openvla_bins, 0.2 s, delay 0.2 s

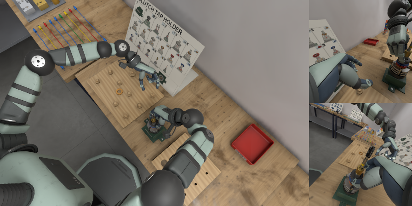R -2 78 739, -37 56 74, -51 -79 34, 16, tips 13 20 104, 13 60 105, 5 37 56, -8 34 50. L -19 -70 797, 11 91 39, -99 14 -3, 32, tips 13 -9 105, 13 -70 105, 5 -37 62, -9 -34 56. Base. Camera 847, -3 -38 -93

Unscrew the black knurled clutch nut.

128 128 128 128 127 124 4 128 128 128 128 128 128 128 129 127 128 129 127 128 128 128 128 128 128 103 128 128 128 128 128 128 128 128 128 128 128 128 128 128 128
